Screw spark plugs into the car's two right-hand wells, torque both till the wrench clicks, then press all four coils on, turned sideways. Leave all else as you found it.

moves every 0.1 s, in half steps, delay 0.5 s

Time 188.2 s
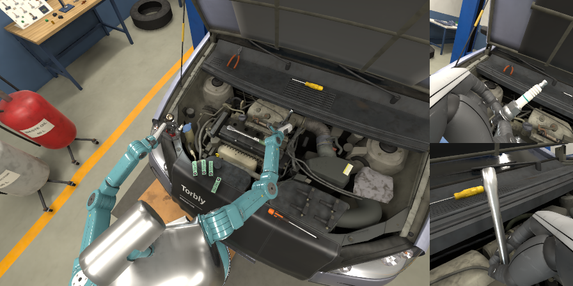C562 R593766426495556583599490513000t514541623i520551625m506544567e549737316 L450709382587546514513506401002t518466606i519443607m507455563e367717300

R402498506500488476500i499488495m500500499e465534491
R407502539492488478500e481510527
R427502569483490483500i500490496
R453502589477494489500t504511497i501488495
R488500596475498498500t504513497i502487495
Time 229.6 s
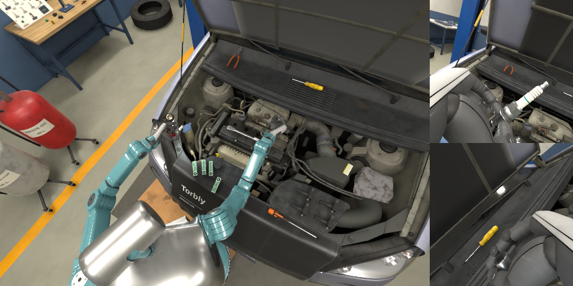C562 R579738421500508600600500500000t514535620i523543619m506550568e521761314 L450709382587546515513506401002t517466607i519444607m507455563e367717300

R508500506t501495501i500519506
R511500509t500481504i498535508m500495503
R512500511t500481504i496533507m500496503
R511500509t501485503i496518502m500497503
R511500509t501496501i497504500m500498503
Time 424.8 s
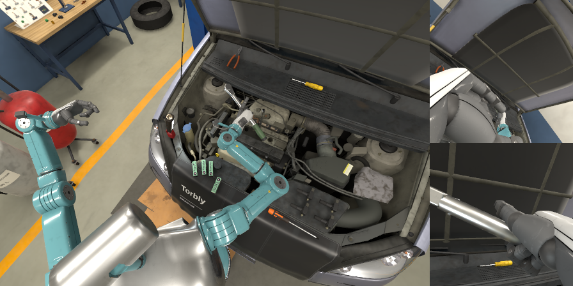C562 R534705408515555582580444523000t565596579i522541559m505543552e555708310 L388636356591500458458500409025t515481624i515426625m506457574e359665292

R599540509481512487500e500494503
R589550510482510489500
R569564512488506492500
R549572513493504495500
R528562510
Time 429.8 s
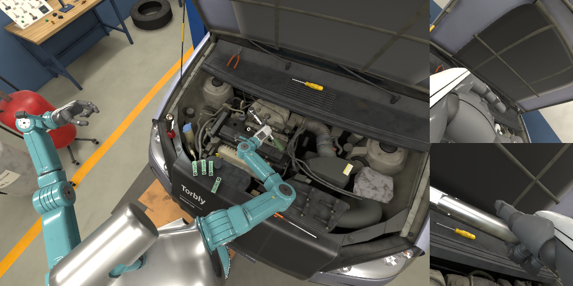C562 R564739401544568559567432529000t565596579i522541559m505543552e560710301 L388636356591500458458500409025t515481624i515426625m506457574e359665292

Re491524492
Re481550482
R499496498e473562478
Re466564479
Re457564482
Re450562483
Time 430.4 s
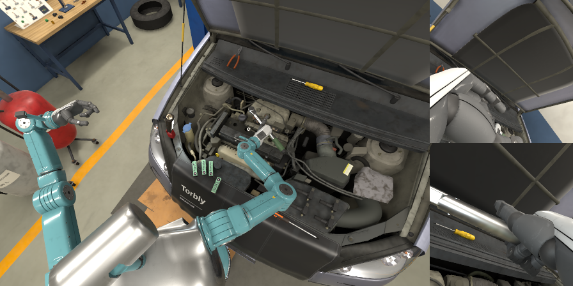C562 R564738401544568559567431529000t565596579i522541559m505543552e560709302 L388636356591500458458500409025t515481624i515426625m506457574e359665292

Re446560486
Re440556489
Re437550494
R499496498
Re482514500
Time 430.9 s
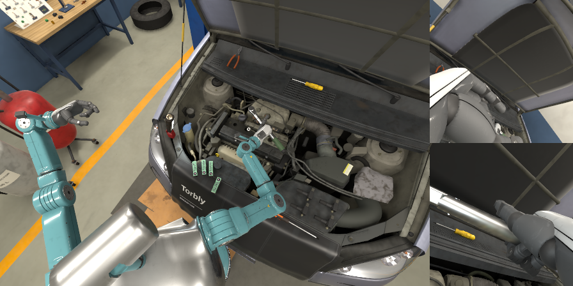C562 R564738401544568559567432529000t565596579i522541559m505543552e552724296 L388636356591500458458500409025t515481624i515426625m506457574e359665292

hold
R499496498
hold
R497496497500500500500
R498492491502498493500
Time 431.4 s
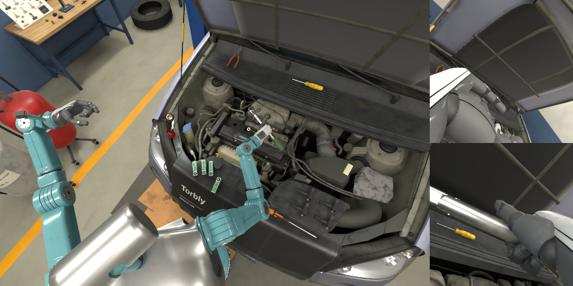C562 R564738401544568559567432529000t565596579i522541559m505543552e538737294 L388636356591500458458500409025t515481624i515426625m506457574e359665292

R498488483505492485500
R500480473508486472500
R499474466512480463500e538490440
R500472460514478456500e541484432
R500472457516476454500e543480433
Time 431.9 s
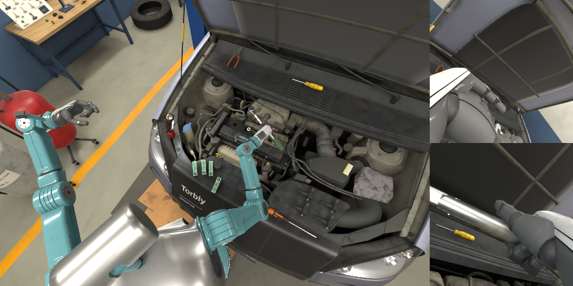C562 R564738401544567560566431528000t565596579i522541559m505543552e537738294 L388636356591500458458500409025t515481624i515426625m506457574e359665292

R500474457516476454500e542476439
R501476459516476454500e543468449
R504478465514480458500e539462463
R506486473511484467500
R507496486506488479500
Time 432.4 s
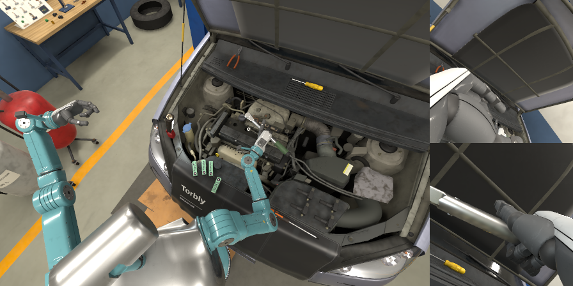C562 R565732393552544573537411528000t565596579i522541559m505543552e545737281 L388636355591500458458500409025t515481624i515426625m506457574e359665292

R507508496502494490500
R508514503
R508514506
R505510506
R504506505
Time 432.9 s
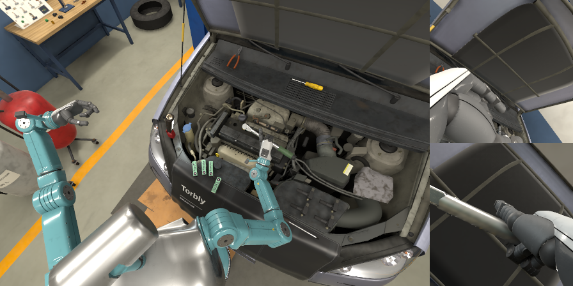C562 R565726385547515587497402519000t565596579i522541559m505543552e555729269 L388636355591500458458500409025t515481624i515426625m506457574e359665292

hold
hold
hold
R499498498497500500500
hold
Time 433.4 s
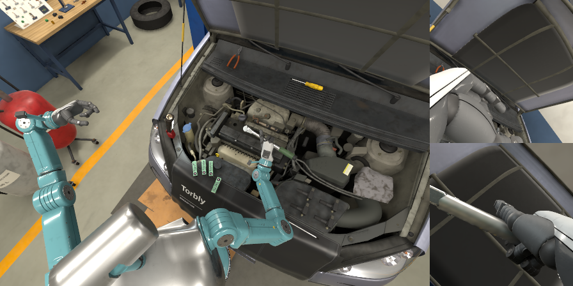C562 R566730386546513588494402517000t565596579i522541559m505543552e556728271 L388636356591500458458500409025t515481624i515426625m506457574e359665292

R500500500
R504502502
R504504505
R504506505
R503506503
R503504503
R504504502
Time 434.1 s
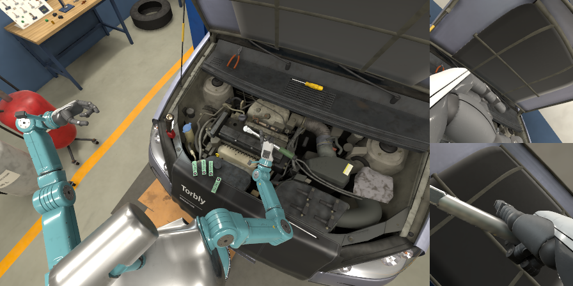C562 R567730386547512588493402517000t565596579i522541559m505543552e556728271 L388636355591500458458500409025t515481624i515426625m506457574e359665292

R504506502
R503506503
R504506505
R503504503
hold
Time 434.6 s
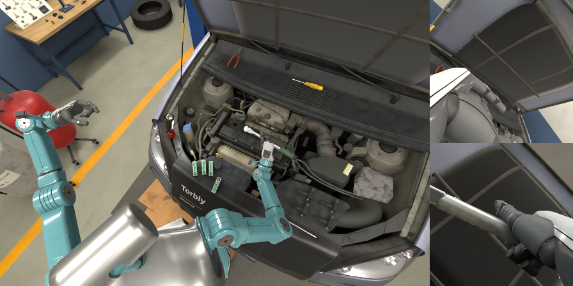C562 R568732387546512588493402517000t565596579i522541559m505543552e555728273 L388636355591500458458500409025t515481624i515426625m506457574e359665292

hold
hold
hold
hold
hold
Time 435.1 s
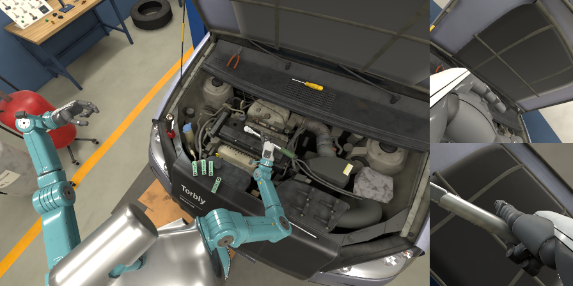C562 R569734388546512588494402517000t565596579i522541559m505543552e555728274 L388636355591500458458500409025t515481624i515426625m506457574e359665292

hold
R497500500
R496502501
R493502501
R493502501
R492504499
R493504501
R493502501
R493502501
R493502501
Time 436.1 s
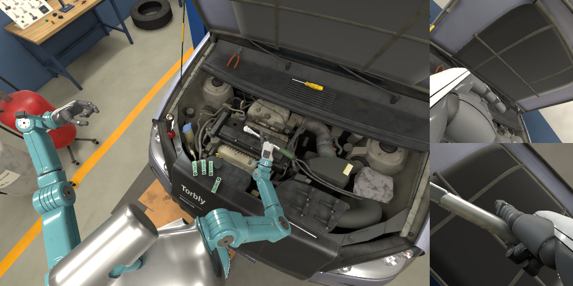C562 R568735388546513588494402517000t565596579i522541559m505543552e555729274 L388636355591500458458500409025t515481624i515426625m506457574e359665292

hold
hold
hold
hold
R497498503
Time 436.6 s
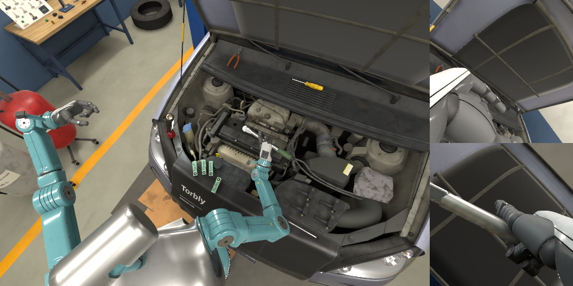C562 R566736388546512588494402517000t565596579i523541559m505542552e554730274 L388636355591500458458500409025t515481624i515426625m506457574e359665292

R495500504
R494500508
R494502508
R492502507
R494502505496500498500
R494500505
hold
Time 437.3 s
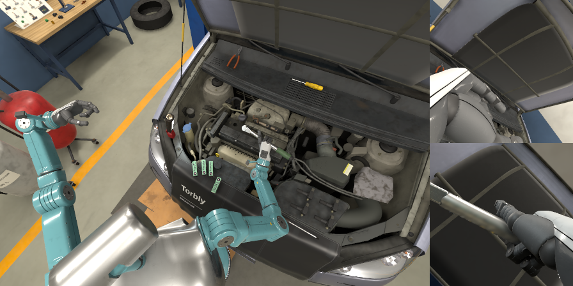C562 R565736389546512588494402517000t565596579i523541559m505542552e553730275 L388636355591500458458500409025t515481624i515426625m506457574e359665292

hold
hold
hold
R498504504494500502500
R500508506494498508500
R501510507492498509500
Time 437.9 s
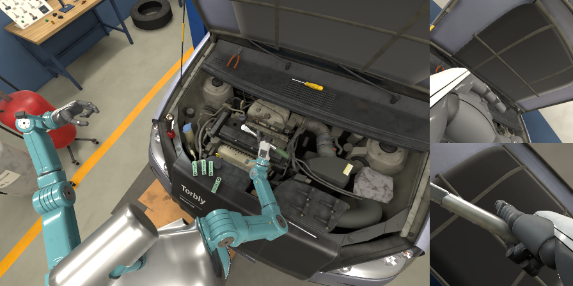C562 R564736390546512588494402517000t565596579i523541559m505542552e552731276 L388636355591501458458500409025t515481624i515426625m506457574e359665292

R502510506492500509500
R501510507494498511500
R501512507494498511500
R501510507492498509500
R500510506492500509500
R500510506492500509500
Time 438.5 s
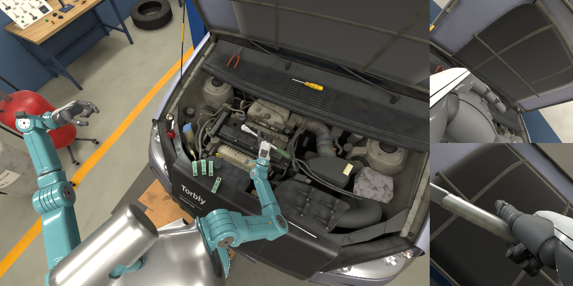C562 R565738391544517588500402519000t565596579i523541559m505542552e553731276 L388636355591501458458500409025t515481624i515426625m506457574e359665292

R500510506492498509500
R500510506494498511500
R501508504494498511500
R498504504
R497500503
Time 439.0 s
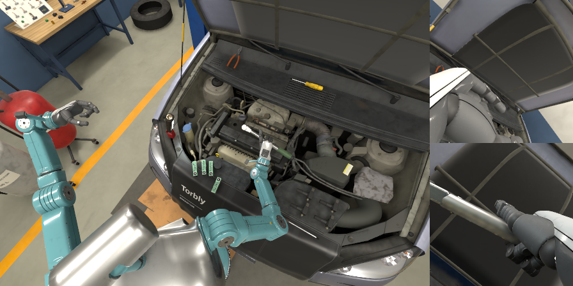C562 R565741392539523589510403521000t565596579i523541559m505542552e553731276 L388636355591501458458500409025t515481624i515426625m506457574e359665292

hold
hold
hold
R498500501496502498500
R500500500495502497500
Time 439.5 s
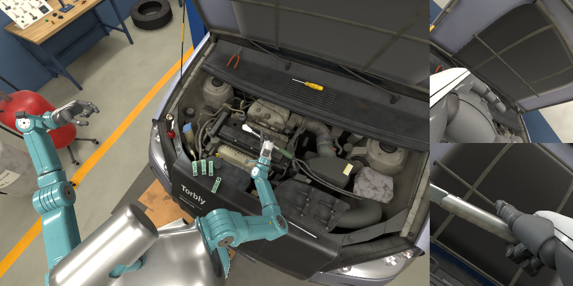C562 R566743392536529589517404524000t565596579i523541559m505542552e553731276 L388636355591501458458500409025t515481624i515426625m506457574e359665292

R502500499493502495500
R502500499493504495500
R504502499493504495500
R504502499493502495500
R504502499493502495500
R504502499493504495500
hold
R502500499
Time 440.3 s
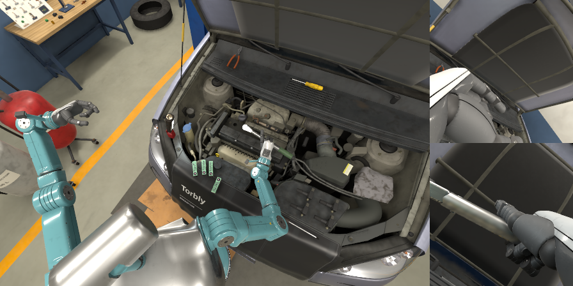C562 R567744392537530588516405525000t565596579i523541559m505542552e552731275 L388636355591500458458500409025t515481624i515426625m506457574e359665292

hold
hold
hold
R503500500496500495500
R503502500495502494500
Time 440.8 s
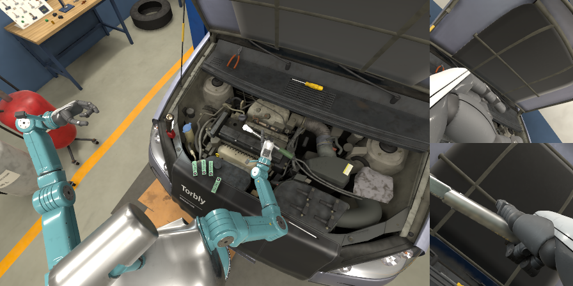C562 R568744392540531586515405528000t564597578i523541559m505542552e552731275 L388636355591500458458500409025t515481624i515426625m506457574e359665292

R503502500493504492500
R504504502
R504504502493502495500
R504504502492502494500
R504502502493504492500
R504502502493504492500
hold
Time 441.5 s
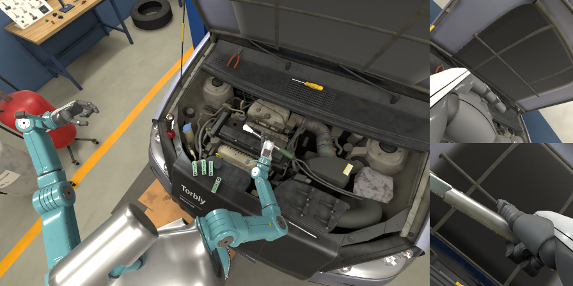C562 R568744392541531586513405528000t564598577i523541559m505542552e552731275 L388636355591500458458500409025t515481624i515426625m506457574e359665292

hold
R501502502
hold
hold
R503504503495502494500
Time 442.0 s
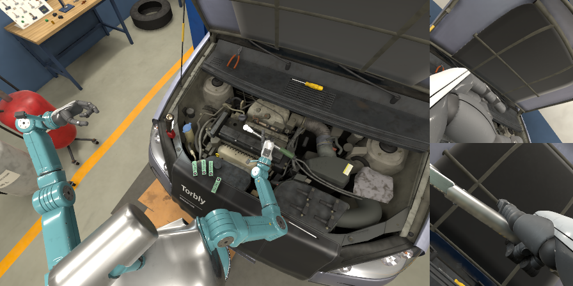C562 R569745392543532584512405530000t563598577i523541559m506542552e552731275 L388636355591500458458500409025t515481624i515426625m506457574e359665292

R504508505
R505508503493504492500
R505510503
R504510505493504492500
R504510505
hold
R503508503493502492500
hold
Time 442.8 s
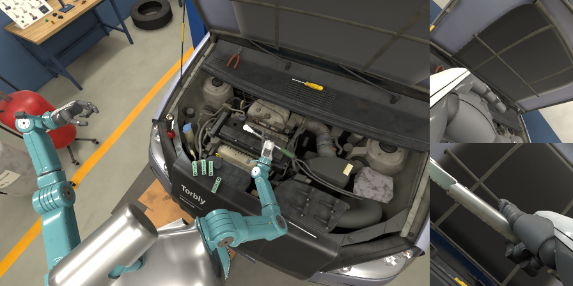C562 R570746392544532584511406531000t562599576i523541560m506542552e552731276 L388636355591500458458500409025t515481624i515426625m506457574e359665292

hold
hold
R500502503497500497500
R497500503500498500500
R495496504503496503500
R494494502504494505500
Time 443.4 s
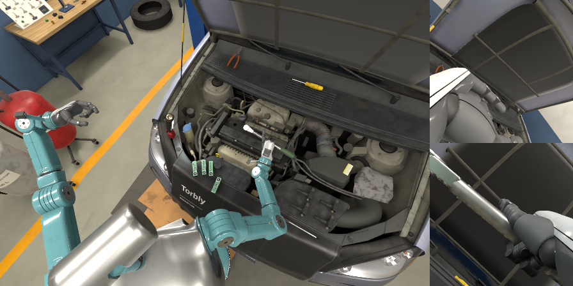C562 R570747392545533583511406532000t562600575i523541560m506542552e552731276 L388636355591500458458500409025t515481624i515426625m506457574e359665292

R493492501505494503500
R493492501505494503500
R494492500503496503500
hold
R497494500
hold
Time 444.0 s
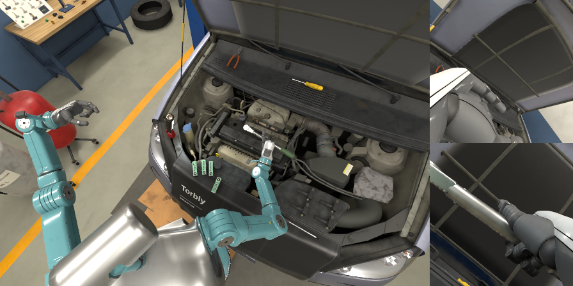C562 R569746393540532586514405528000t563598577i523541560m506542551e552731277 L388636355591500458458500409025t515481624i515426625m506457574e359665292

hold
R497496500502500499500i500502497m500503499
Ri500504505m500502511
Ri500509514m499506523
Ri500511516m499512526
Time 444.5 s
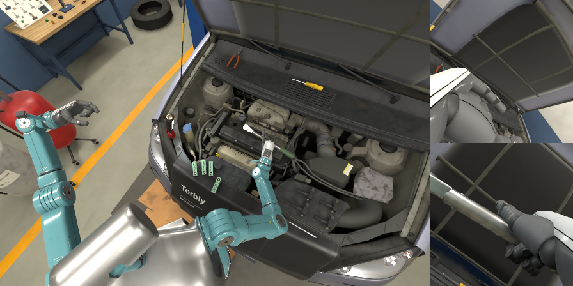C562 R568746393537530588516405526000t564597579i523541559m506543551e552731277 L388636355591501458458500409025t515481624i515426625m506457574e359665292

Ri500510512m500512521
Ri500508507m500509513
Ri500507504m500506508
Rt501499501m500500501
Ri501504500m500497497
Ri501501500m500500499
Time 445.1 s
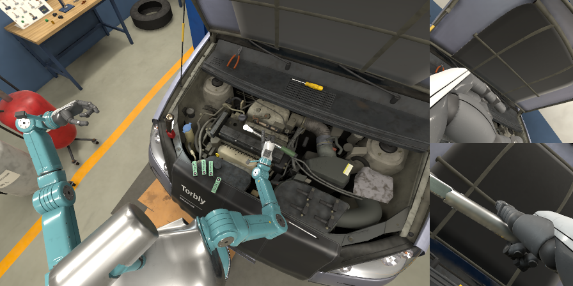C562 R568746393537529588515404525000t564596579i522547572m505547571e552731277 L388636355591501458458500409025t515481624i515426625m506457574e359665292

R499496498498500501500t499500500m500500499
Ri500500499m500500499
Ri500499498
Rm500499498
hold
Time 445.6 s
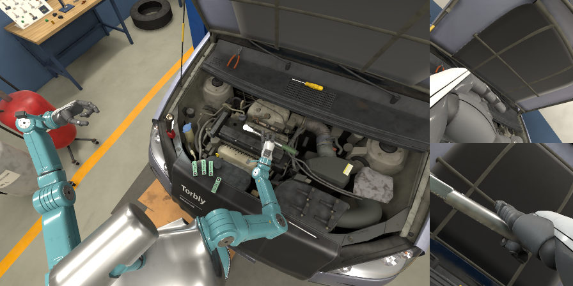C562 R568746393537529588515404525000t565596580i522554580m505554583e552731277 L388636355591500458458500409025t515481624i515426625m506457574e359665292

Ri500499498m500499498
R500498497i500500499m500499500
R505498493i500503502m500502504
R515496487i500506506m500504508
R524496479i500507506m500505510
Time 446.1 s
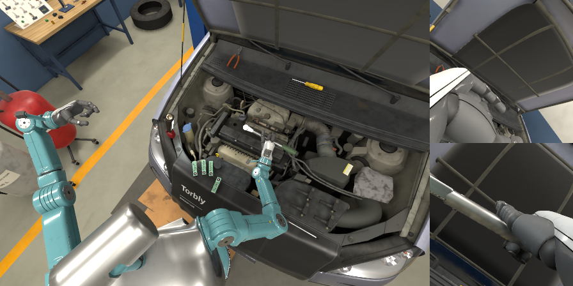C562 R568746393537529588515404525000t564596579i522551580m505554581e552731277 L388636356591500458458500409025t515481624i515426625m506457574e359665292

R529498475i500506504
R532504472
R534502473
R534502473
R533500474i500499499
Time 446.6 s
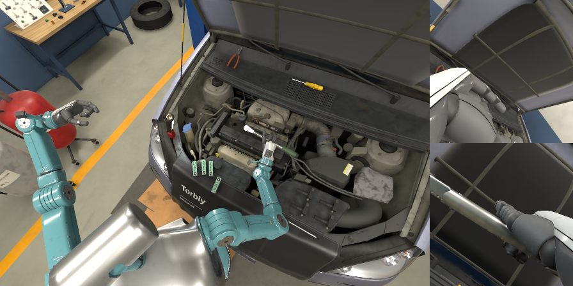C562 R570745392537528588515404524000t564596579i522554584m505556586e553730276 L388636356591500458458500409025t515481624i515426625m506457574e359665292

R533500474
R536500474
R536500474
R533500474
R530500476
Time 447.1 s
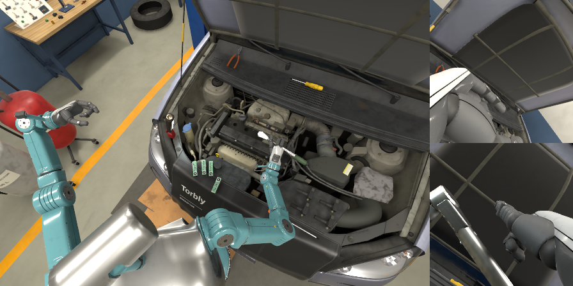C562 R579745385537529588515404525000t564596579i522558587m505558591e557726271 L388636355591500458458500409025t515481624i515426625m506457574e359665292

R525500480
R519500486
R511500491
R505500496
hold
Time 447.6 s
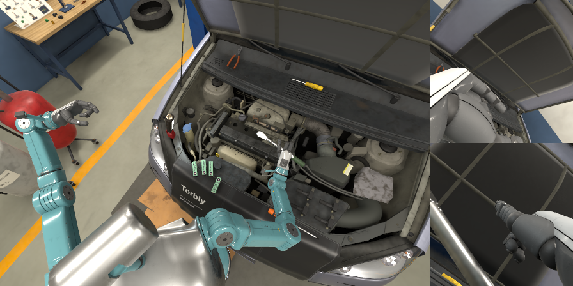C562 R588745378537529588516405525000t564596579i522557586m505558591e561721267 L388636355591500458458500409025t515481624i515426625m506457574e359665292

R500500500
hold
hold
hold
R510506499495504504500
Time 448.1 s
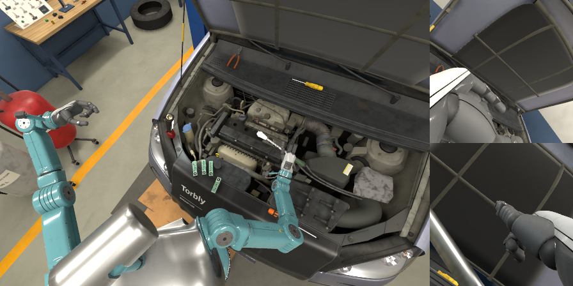C562 R591745375537529588516404525000t564596579i522557586m505558591e562719265 L388636355591500458458500409025t515481624i515426625m506457574e359665292

R524516500488506508500
R540528500479510513500
R551536498472512517500e502498493
R553544494467510523500e502498490
R548548488464506529500e504494489
R535546485464500534500e504490489
R522538483468492539500e504490486
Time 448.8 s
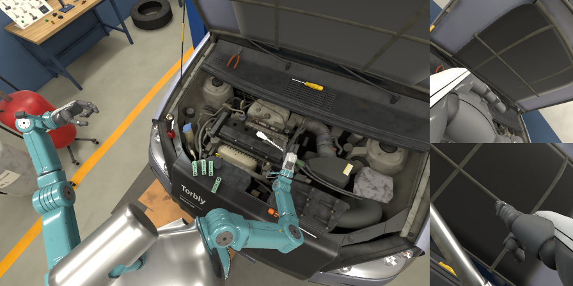C562 R595747375538536585520407530000t564596580i522557586m505558591e562719265 L388636355591500458458500409025t515481624i515426625m506457574e359665292

R511528477474486544500e504490483
R505520463483484544500e503490476
R503504455493482543500e502490472
R502484453503482540500e501492470
R500466460512482535500e500492473
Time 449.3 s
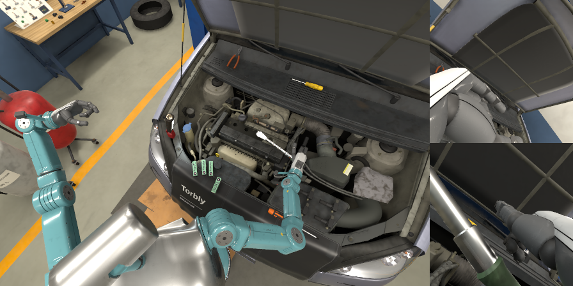C562 R606760372529568567543428555000t564596580i522557586m505558591e563718263 L388636355591500458458500409025t515481624i515426625m506457574e359665292

R498456467518484527500e499492477
R499454474520486520500e498494483
R501462480516490512500e499496487
R502476487511494506500e499498493
Re499500496
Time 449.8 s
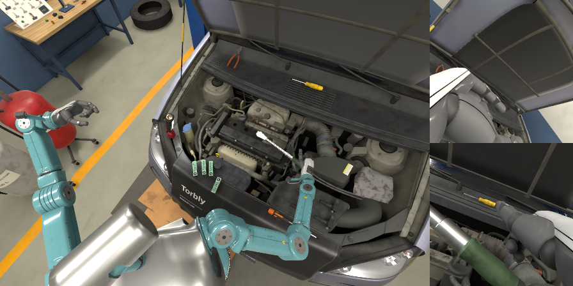C562 R606761362490577563555452568000t564596580i522557586m505558591e564716257 L388636355591500458458500409025t515481624i515426625m506457574e359665292

R500498500
hold
hold
R500506500i500503505m500504505
R500512503i500512512m500516516
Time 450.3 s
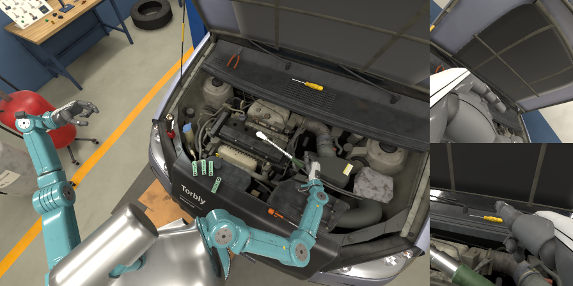C562 R605751356474566571555450567000t564596580i522557586m505558591e564714252 L388636355591500458458500409025t515481624i515426625m506457574e359665292

R498520504500500503500i501518515m500525519
R497528508i501515510m500518513
R497532508501502502500i501512507m500511505
R497534508501502502500i500507504
R495534510
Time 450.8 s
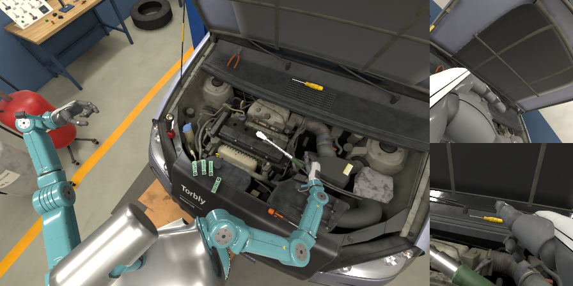C562 R605752357474566571555450567000t564596580i522559589m505560594e564714252 L388636355591500458458500409025t515481624i515426625m506457574e359665292

R494530511
R489528512498500501500
R489526512
R488524511
R486522512
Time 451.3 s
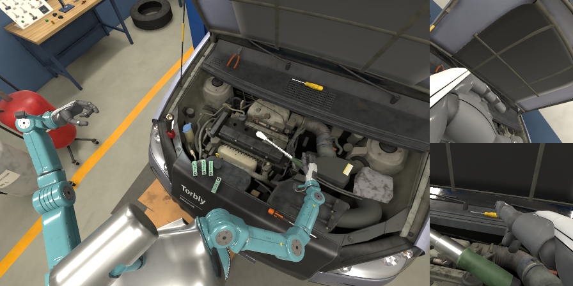C562 R604760359474565571557450566000t564596580i523579605m505583611e561719256 L388636355591500458458500409025t515481624i515426625m506457574e359665292

R487520509
R485520508
R487520503
R489516502
R490512501
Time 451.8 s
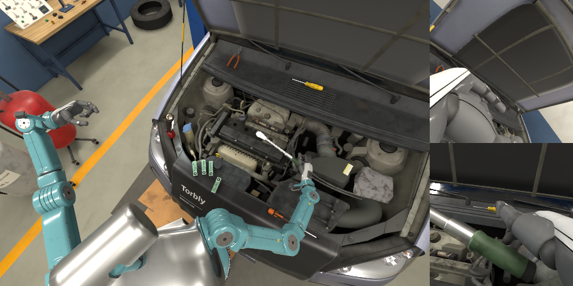C562 R602767362473565571557451566000t564596580i523580605m505584611e559723261 L388636355591500458458500409025t515481624i515426625m506457574e359665292

R494508500
hold
R499502498
hold
hold
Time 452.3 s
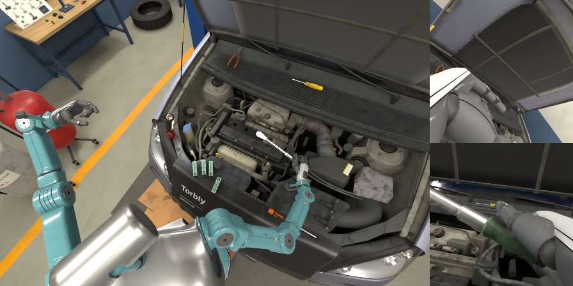C562 R598772363473565571557451566000t564596580i523580605m505584611e557727262 L388636355591500458458500409025t515481624i515426625m506457574e359665292

hold
Ri500487493m500486492
hold
Ri500488492m500487491
Ri500502501m500489490
Rm500490490
Rm500491489
